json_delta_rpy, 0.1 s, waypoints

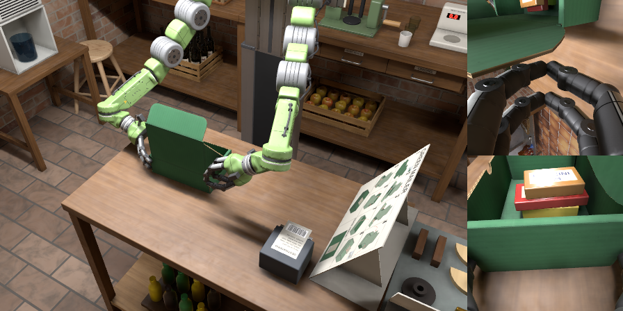R 538 -97 44, -5 93 -37, 100 5 -1, 126, tips 18 -83 140, 18 87 138, -18 85 140, -18 -82 142. L 642 181 139, 12 -78 -61, 1 62 -79, 0, tips 19 7 147, 18 -5 147, -18 -6 147, -18 6 148. Base. Camera 1394 730 1071, -63 -39 -67, -53 85 -1

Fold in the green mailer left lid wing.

{"right": {"position": {"x": 0.2, "y": 1.0, "z": 0.4}, "rotation": {"roll": 0.2, "pitch": -0.2, "yaw": -0.3}, "grip": 0.68, "thumb": {"thumb_x": 0.0, "thumb_y": 25.2, "thumb_z": 8.1}, "index": {"index_x": 0.0, "index_y": -44.2, "index_z": 11.3}, "middle": {"middle_x": 0.0, "middle_y": -46.0, "middle_z": 9.9}, "ring": {"ring_x": 0.0, "ring_y": 48.8, "ring_z": 8.9}}, "left": {"position": {"x": 0.2, "y": 0.0, "z": -0.6}, "thumb": {"thumb_x": 0.0, "thumb_y": -3.9, "thumb_z": -1.7}, "index": {"index_x": 0.0, "index_y": 6.1, "index_z": -2.7}, "middle": {"middle_x": 0.0, "middle_y": 6.8, "middle_z": -2.9}, "ring": {"ring_x": 0.0, "ring_y": -8.3, "ring_z": -3.9}}, "base": {"forward": 0.1, "left": 0.3, "turn_left": 0.0}}
